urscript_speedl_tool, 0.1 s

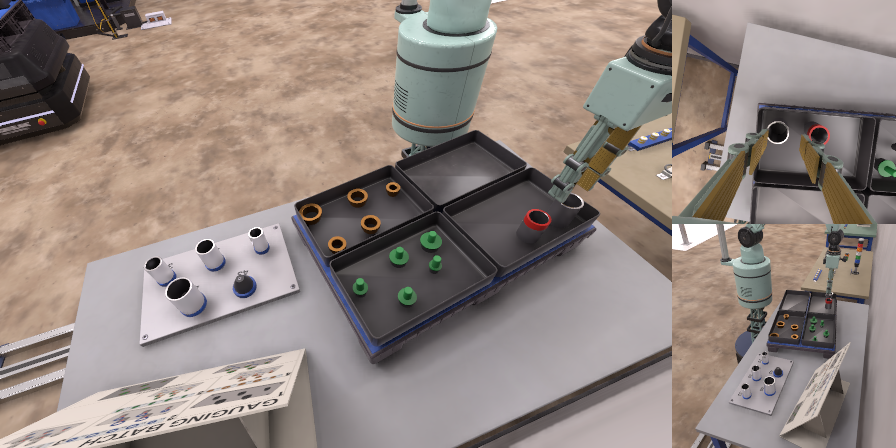R 455 473 474, -2 100 0, -91 -2 -41, 63. Base. Camera 666, -6 77 64, 100 7 0

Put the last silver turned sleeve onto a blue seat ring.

speedl(in_tool([0.009, -0.031, 0.029, 0.00, 0.00, 0.00]), a=5)
rq_move(164)
set_base([0.000, 0.000, 0.00])
